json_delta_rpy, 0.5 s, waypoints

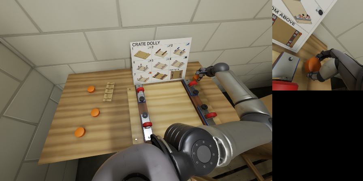R 353 -623 71, 0 1 -100, 77 -64 0, 42, tips 13 10 104, 21 65 105, 5 65 105, -8 36 47. Base. Head -23 57. Camera 114 -30 593, 50 -21 -84, -39 -92 0

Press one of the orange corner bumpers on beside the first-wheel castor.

{"arm": {"position": {"x": -0.3, "y": -2.2, "z": -13.1}, "rotation": {"roll": -0.1, "pitch": -0.2, "yaw": 0.2}, "grip": 0.34, "thumb": {"thumb_x": 2.7, "thumb_y": 36.1, "thumb_z": -10.9}, "index": {"index_x": -2.3, "index_y": -20.1, "index_z": -5.0}, "middle": {"middle_x": -0.2, "middle_y": -19.3, "middle_z": -6.9}, "ring": {"ring_x": 0.0, "ring_y": -0.4, "ring_z": 0.3}}, "base": {"forward": -0.1, "left": -0.1, "turn_left": 0.0}}
